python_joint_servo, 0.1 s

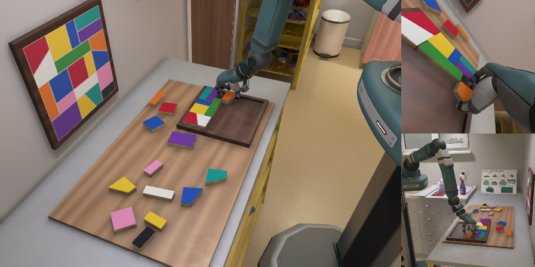R joints 46 63 107 -28 -19, 437 -386 41, -10 -18 -98, 86 -51 0, 30, tips 15 16 124, 15 77 125, 6 44 66. Torso joints 763. Base. Camera 492 621 746, 3 -75 -66, -100 -5 0
arm.servo_j([0.802, 1.093, 1.860, -0.489, -0.337])
arm.gripper.move(0.030)
arm.move_thumb(0.015, 0.016, 0.124)
arm.move_index(0.015, 0.077, 0.125)
arm.move_middle(0.006, 0.044, 0.066)
torso.move(0.763)
base.move(0.000, 0.000, 0.000)

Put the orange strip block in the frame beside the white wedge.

arm.servo_j([0.801, 1.093, 1.863, -0.495, -0.338])
arm.gripper.move(0.031)
arm.move_thumb(0.015, 0.014, 0.124)
arm.move_index(0.015, 0.079, 0.125)
arm.move_middle(0.006, 0.044, 0.073)
